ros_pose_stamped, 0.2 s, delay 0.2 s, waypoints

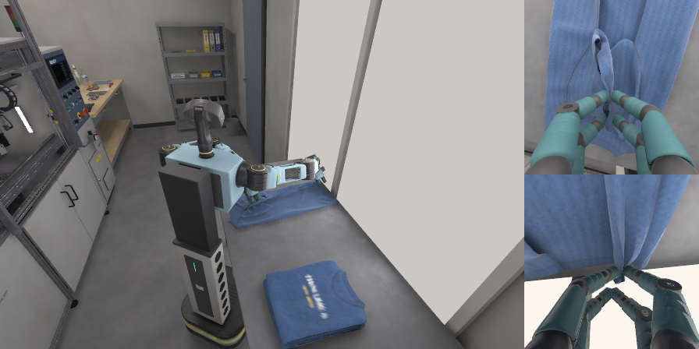R 653 -455 872, 36 -32 -88, 79 61 10, 2, tips 18 4 129, 19 22 130, -19 4 132, -19 -5 132. L 264 -129 908, 17 -6 -98, -60 -79 -6, 0, tips 18 6 132, 19 -9 131, -19 -10 132, -19 6 132. Base. Camera -709 -578 1810, 77 31 -56, 38 -92 1
right_pose: {position: {x: 0.6533, y: -0.4547, z: 0.8724}, orientation: {x: 0.438, y: 0.864, z: -0.064, w: 0.240}}
right_gripper: {position: 0.0018}
right_thumb: {thumb_x: 0.0182, thumb_y: 0.0040, thumb_z: 0.1286}
right_index: {index_x: 0.0186, index_y: 0.0220, index_z: 0.1299}
right_middle: {middle_x: -0.0186, middle_y: 0.0044, middle_z: 0.1315}
right_ring: {ring_x: -0.0186, ring_y: -0.0048, ring_z: 0.1318}
left_pose: {position: {x: 0.2642, y: -0.1294, z: 0.9081}, orientation: {x: -0.943, y: 0.321, z: -0.088, w: 0.001}}
left_gripper: {position: 0.0000}
left_thumb: {thumb_x: 0.0182, thumb_y: 0.0057, thumb_z: 0.1319}
left_index: {index_x: 0.0186, index_y: -0.0093, index_z: 0.1314}
left_middle: {middle_x: -0.0186, middle_y: -0.0104, middle_z: 0.1322}
left_ring: {ring_x: -0.0186, ring_y: 0.0061, ring_z: 0.1320}
base: {forward: 0.0000, left: 0.0000, turn_left: 0.000}

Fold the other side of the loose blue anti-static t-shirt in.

right_pose: {position: {x: 0.6508, y: -0.4572, z: 0.8650}, orientation: {x: 0.442, y: 0.865, z: -0.050, w: 0.234}}
right_gripper: {position: 0.0000}
right_thumb: {thumb_x: 0.0181, thumb_y: 0.0257, thumb_z: 0.1119}
right_index: {index_x: 0.0186, index_y: -0.0159, index_z: 0.1089}
right_middle: {middle_x: -0.0186, middle_y: -0.0345, middle_z: 0.0977}
right_ring: {ring_x: -0.0186, ring_y: 0.0353, ring_z: 0.0978}
left_pose: {position: {x: 0.2564, y: -0.1356, z: 0.8846}, orientation: {x: -0.946, y: 0.310, z: -0.098, w: 0.003}}
left_thumb: {thumb_x: 0.0184, thumb_y: -0.0249, thumb_z: 0.1111}
left_index: {index_x: 0.0186, index_y: 0.0320, index_z: 0.0988}
left_middle: {middle_x: -0.0186, middle_y: 0.0323, middle_z: 0.0983}
left_ring: {ring_x: -0.0186, ring_y: -0.0345, ring_z: 0.0982}
base: {forward: -0.0001, left: -0.0002, turn_left: 0.000}
